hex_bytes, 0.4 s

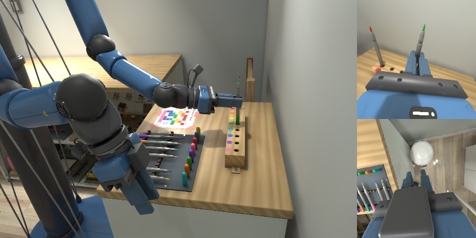R -89 360 351, 33 94 -7, -22 0 -97, 24. L 152 347 721, 99 17 -1, -1 0 -100, 10. Base. Camera 1273, -4 48 88, 100 9 0

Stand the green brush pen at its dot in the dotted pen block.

800800800800800800BE27D87FB807800800800FFF800800800
